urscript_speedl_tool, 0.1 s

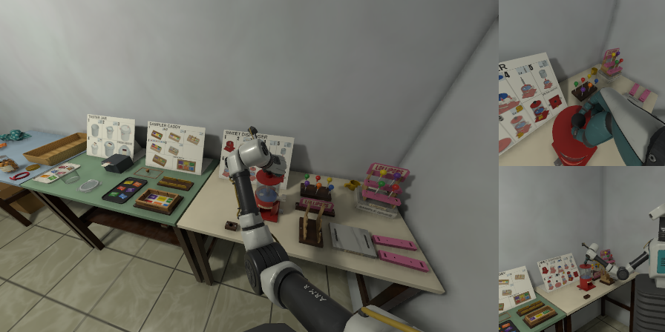R 92 427 561, -12 87 47, 97 1 24, 14, tips 16 26 124, 15 66 126, 7 45 63, -10 42 56, -22 41 51. Base. Camera 681, 0 59 81, 100 -1 0

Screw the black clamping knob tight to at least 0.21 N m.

speedl(in_tool([0.000, 0.000, 0.000, -0.64, -0.23, 1.07]), a=5)
rq_move(255)
set_thumb([-0.003, 0.012, -0.001])
set_index([-0.004, -0.008, -0.009])
set_middle([0.000, 0.000, 0.000])
set_ring([0.000, 0.000, 0.000])
set_little([0.000, 0.000, 0.000])
set_base([0.000, 0.000, 0.00])
